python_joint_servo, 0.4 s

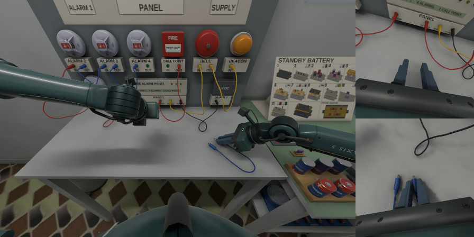R joints 76 71 -92 122 -97 35 -5, 446 -177 17, 40 58 -71, 82 -58 -1, 11. L joints 115 37 -112 127 -123 75 98, 482 117 120, 69 1 -72, 1 -100 0, 28. Torso joints 254. Base. Head 0 40. Camera 114 0 412, 77 0 -64, 0 -100 0
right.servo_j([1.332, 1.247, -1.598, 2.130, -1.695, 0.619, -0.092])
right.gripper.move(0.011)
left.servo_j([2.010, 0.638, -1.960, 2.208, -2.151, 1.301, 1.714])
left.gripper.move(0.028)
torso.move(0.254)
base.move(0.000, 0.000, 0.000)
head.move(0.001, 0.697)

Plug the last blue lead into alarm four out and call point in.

right.servo_j([1.396, 1.325, -1.531, 2.115, -1.583, 0.706, -0.114])
right.gripper.move(0.000)
left.servo_j([1.984, 0.398, -1.849, 2.114, -1.901, 1.481, 1.925])
